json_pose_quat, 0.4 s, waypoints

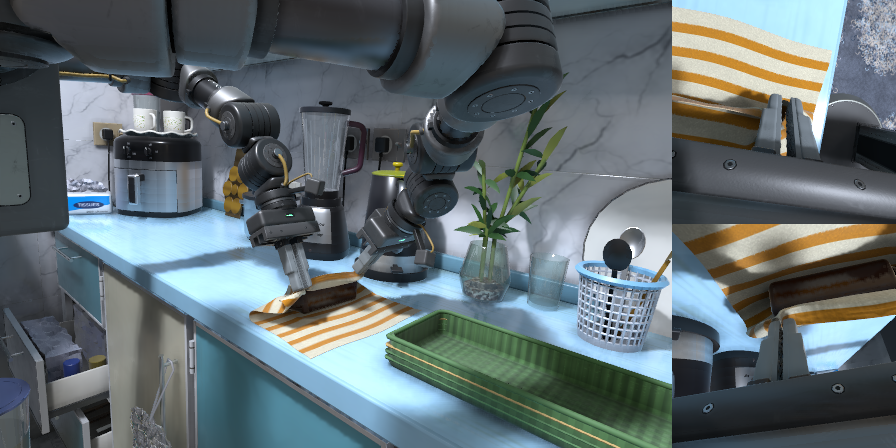R 618 -139 74, 3 63 -77, -100 5 0, 2. L 466 -134 75, -4 -50 -86, -100 6 1, 7. Camera 9 -601 297, 74 64 -19, 66 -75 5
{"right": {"position": [0.618, -0.139, 0.074], "rotation": [0.244, -0.648, 0.683, 0.233], "gripper": 0.002}, "left": {"position": [0.466, -0.134, 0.075], "rotation": [0.192, 0.663, -0.702, 0.176], "gripper": 0.007}}

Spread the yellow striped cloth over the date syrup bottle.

{"right": {"position": [0.618, -0.147, 0.041], "rotation": [0.248, -0.644, 0.684, 0.236], "gripper": 0.013}, "left": {"position": [0.466, -0.141, 0.042], "rotation": [0.191, 0.663, -0.702, 0.175], "gripper": 0.031}}
